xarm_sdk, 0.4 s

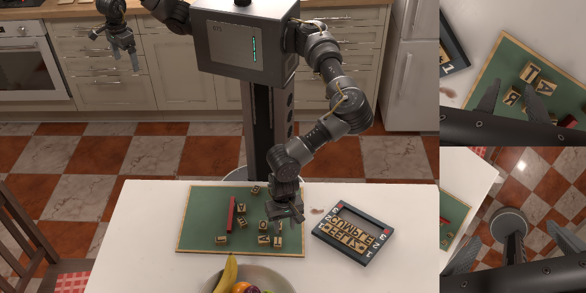R 371 -300 1192, 0 0 -100, -34 -94 0, 110. L 544 358 819, 0 0 -100, 65 -76 0, 41. Camera 1389 721 1999, -62 -42 -66, -48 87 -10
right.set_servo_cartesian([370.8, -300.5, 1191.6, 180.0, 0.0, -20.1])
right.set_gripper_position(850)
left.set_servo_cartesian([543.6, 357.6, 819.1, -179.8, 0.1, 40.8])
left.set_gripper_position(314)

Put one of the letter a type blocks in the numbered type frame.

right.set_servo_cartesian([370.7, -300.5, 1191.6, 180.0, 0.1, -20.1])
left.set_servo_cartesian([583.7, 306.6, 808.1, -179.9, -0.1, 32.3])
